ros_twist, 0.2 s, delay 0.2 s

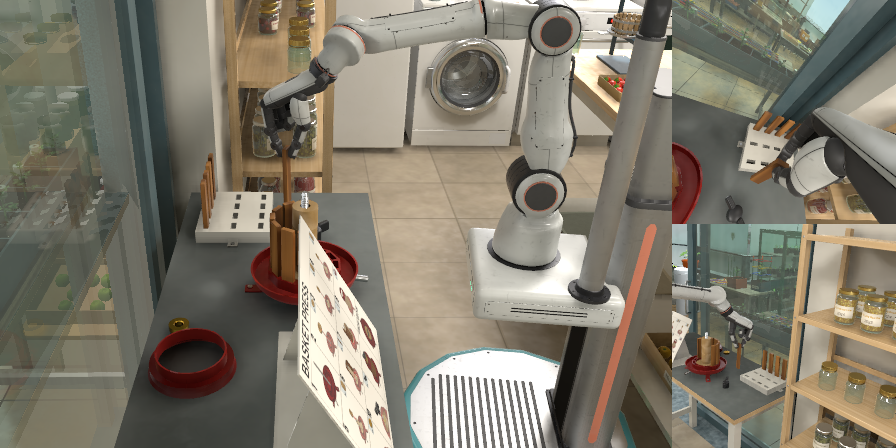R 630 9 229, 0 1 -100, 97 -24 0, 0, tips 22 51 176, 23 79 179, 9 65 89, -15 61 80, -31 59 72. Base. Camera 388 1469 870, 7 -87 -49, -99 -10 2

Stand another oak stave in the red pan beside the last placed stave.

twist: {linear: {x: -0.173, y: 0.154, z: 0.019}, angular: {x: 0.00, y: -0.04, z: -0.43}}
gripper: {position: 0.000}
thumb: {thumb_x: 0.000, thumb_y: 0.000, thumb_z: 0.000}
index: {index_x: 0.000, index_y: 0.000, index_z: 0.000}
middle: {middle_x: 0.000, middle_y: 0.000, middle_z: 0.000}
ring: {ring_x: 0.000, ring_y: 0.000, ring_z: 0.000}
little: {little_x: 0.000, little_y: 0.000, little_z: 0.000}
cmd_vel: {linear: {x: 0.000, y: 0.000}, angular: {z: 0.00}}
